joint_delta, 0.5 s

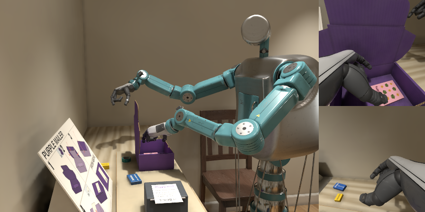R joints 66 24 -8 57 56 -72 20, 703 -278 263, 12 70 -71, 99 -17 0, 30, tips 15 16 124, 15 78 125, 6 44 74. L joints 54 20 -64 93 29 -47 85, 552 -56 118, 2 -71 -71, -100 -3 0, 52, tips 15 -1 124, 15 -93 125, 6 -44 73. Torso joints 311. Base. Camera 704 1151 456, -14 -98 -15, -99 15 0

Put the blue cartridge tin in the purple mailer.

R500500500501499500501501t500500500i500500500m500500501 L476710535639587526485501t500500500i500500500m500500501 B500500500
